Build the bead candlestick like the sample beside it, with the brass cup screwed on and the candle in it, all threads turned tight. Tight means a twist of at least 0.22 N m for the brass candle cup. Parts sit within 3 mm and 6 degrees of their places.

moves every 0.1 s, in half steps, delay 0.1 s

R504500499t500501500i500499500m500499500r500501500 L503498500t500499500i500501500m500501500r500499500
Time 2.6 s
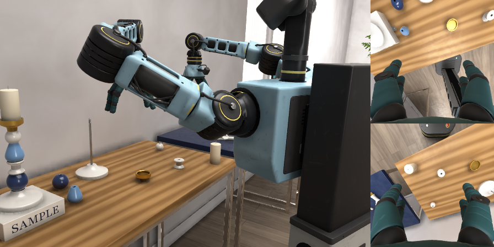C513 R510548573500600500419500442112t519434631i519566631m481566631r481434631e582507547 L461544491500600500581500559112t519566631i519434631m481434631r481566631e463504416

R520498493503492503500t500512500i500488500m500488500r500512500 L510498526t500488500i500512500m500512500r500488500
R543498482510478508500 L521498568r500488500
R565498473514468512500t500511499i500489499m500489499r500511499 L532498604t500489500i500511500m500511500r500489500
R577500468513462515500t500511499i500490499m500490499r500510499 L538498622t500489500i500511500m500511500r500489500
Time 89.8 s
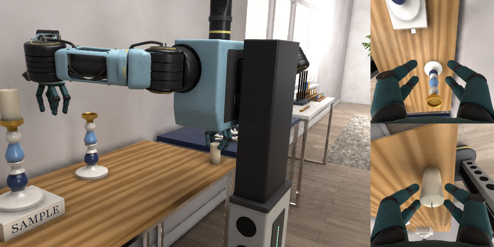C513 R537603585474593473573500432047t519468631i519531631m481531631r481469631e610509574 L393552512500600500420500560056t519536631i519464631m481464631r481536631e421509441

Rt500499500m500502500
hold
hold
Rt500505500i500495500m500495500r500504500
Ri500495500m500495500
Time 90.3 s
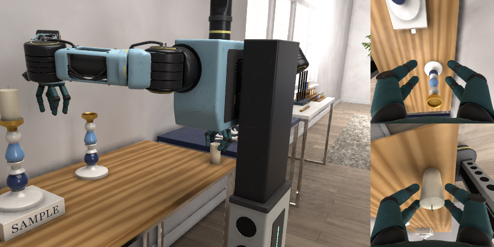C513 R537603585474593473573500432047t519469631i519532631m481532631r481469631e610509575 L393552512500600500420500560056t519536631i519464631m481464631r481536631e421509441

Rt500505500i500495500
Rt500505500i500495500m500495500r500504500
Rt500504500i500495500m500495500r500504500
Rt500504500i500495500r500504500
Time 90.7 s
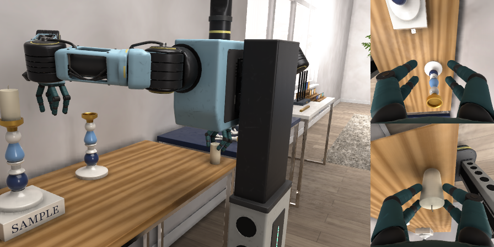C513 R537603585474593473573500432036t519475631i519526631m481527631r481473631e610509575 L393552512500600500420500560056t519536631i519464631m481464631r481536631e421509441

Rt500499500i500495500m500501500r500504500
Rt500501500i500499500m500499500r500501500
Rt500505499i500493498m500492498r500507499
Rt500510497i500487496m500485496r500513496
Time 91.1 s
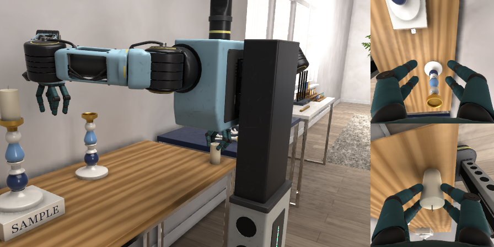C513 R537603585474593473573500432032t519476631i519523631m481525631r481475631e610509575 L393552512500600500420500560056t519536631i519464631m481464631r481536631e421509441

R501494497t500511497i500483494m500483495r500517495
R501470497
R499442498
R489410498r500515495
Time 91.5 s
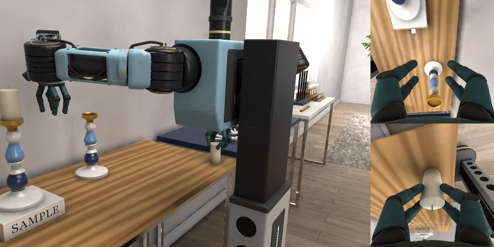C513 R537602585474593473573500432028t519478630i519522631m481523631r481477631e610509574 L393552512500600500420500560056t519536631i519464631m481464631r481536631e421509441

R471392498e512496480
R439400498e492512514
R409420497
R388436498
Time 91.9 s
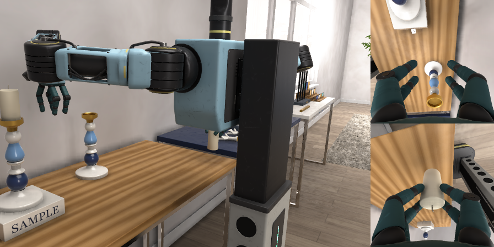C513 R533585586474593473573501432028t519478630i519522631m481523631r481477631e613508571 L393552512500600500420500560056t519536631i519464631m481464631r481536631e421509441

R379442497
R378444496
R379442493
R382442488
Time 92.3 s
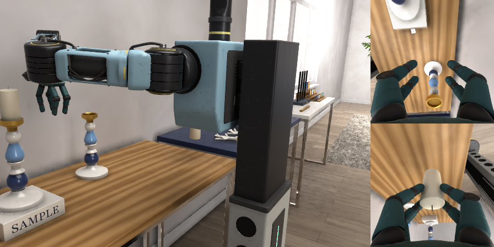C513 R512574586475593473573500432028t519478630i519522631m481523631r481477631e600511586 L393552512500600500420500560056t519536631i519464631m481464631r481536631e421510441

R383442481
R385442474e387502557
R384440467e383494547
R388440460e381488537
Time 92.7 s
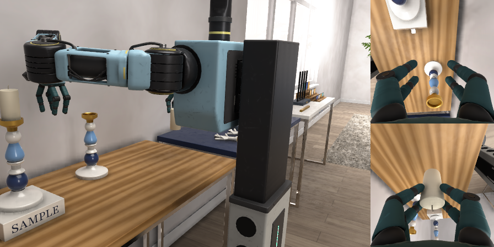C513 R490564583475593473573500432028t519478630i519522631m481523631r481477631e581514598 L393552512500600500420500560056t519536631i519464631m481464631r481536631e421510441

R391442452e379486525 Le501496502
R395442444e379484515
R397442439e377480505
R401442433e380480495
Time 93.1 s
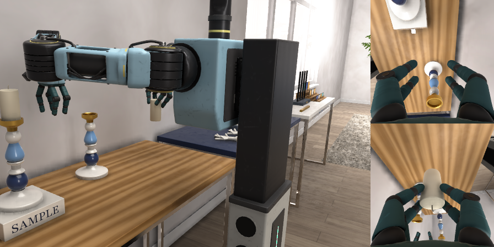C513 R470554575475593473573500432028t519478630i519522631m481523631r481477631e559511603 L393552512500600500420500560056t519536631i519464631m481464631r481536631e421509441

R404444430e383474485
R405446427e386472476
R404448428e386468465
R399456432
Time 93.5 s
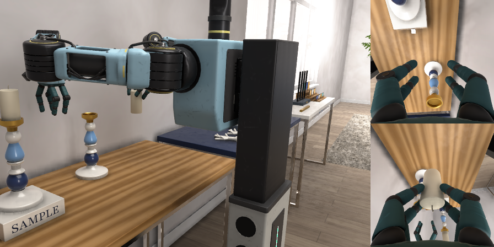C513 R452544563475593473573500432028t519478630i519522631m481523631r481477631e538506601 L393552512500600500420500560056t519536631i519464631m481464631r481536631e421509441

R394464436
R391478441
R392488447
R390500455
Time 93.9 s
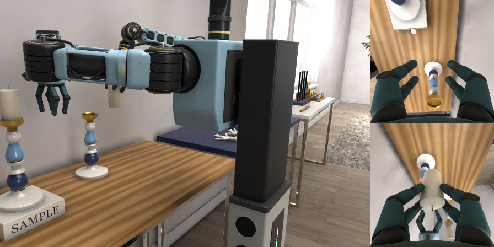C513 R435537552476593473573499432028t519478630i519522631m481523631r481477631e517502592 L393552512500600500420500560056t519536631i519464631m481464631r481536631e421509441

R396506463
R429512476
R467514491
R494510502
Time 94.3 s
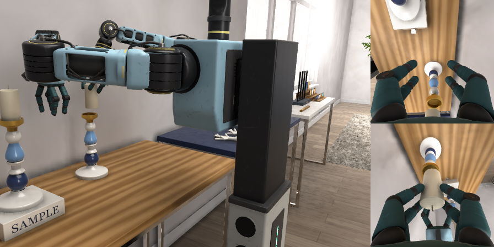C513 R414538543476593473573499432028t519478630i519522631m481523631r481477631e501501577 L392552511500600500420500560056t519536631i519464631m481464631r481536631e421509441

R504504505
hold
hold
hold
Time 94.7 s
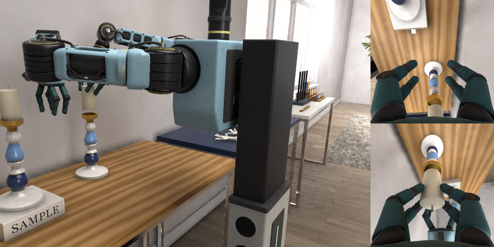C513 R413539544475593473573500432028t519478630i519522631m481523631r481477631e501502577 L393552512500600500420500560056t519536631i519464631m481464631r481536631e421509441

hold
hold
R507498502
R508498503
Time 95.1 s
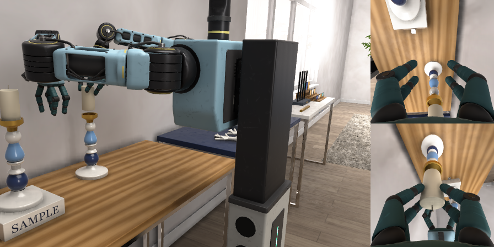C513 R413539543474593473573500432028t519478630i519522631m481523631r481477631e501502577 L392552511500600500420500560056t519536631i519464631m481464631r481536631e421509441

hold
hold
hold
R506506500
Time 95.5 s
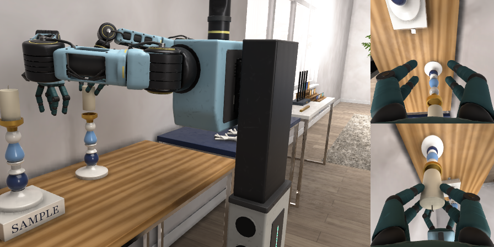C513 R414539544474593473573500432028t519478630i519522631m481523631r481477631e501502577 L393552512500600500420500560056t519536631i519464631m481464631r481536631e421509441

R506514500
R506518500
R504516500
R504516500
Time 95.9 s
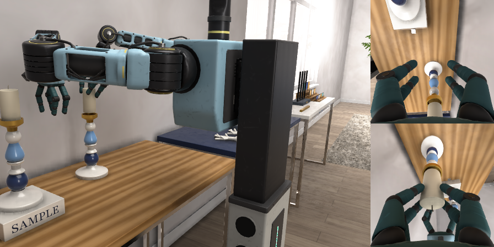C513 R414542544474593473573500432028t519478630i519522631m481523631r481477631e502503578 L393552512500600500420500560056t519536631i519464631m481464631r481536631e421509441

R504516500
R504514499
R504514499
hold
